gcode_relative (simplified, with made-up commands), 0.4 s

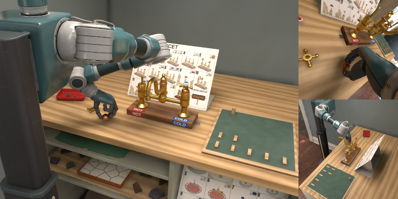R 364 -54 893, 0 1 -100, 60 -80 0, 27, tips 15 25 124, 24 67 125, 6 67 125, -10 41 58, -22 41 52. Base. Camera -636 -498 1512, 87 22 -45, 25 -97 2

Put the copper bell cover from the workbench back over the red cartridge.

G91 G1 X5.3 Y-4.6 Z50.9 A0.0 B0.0 C0.0 S12.7
M100 (little) -0.3 1.0 -0.8
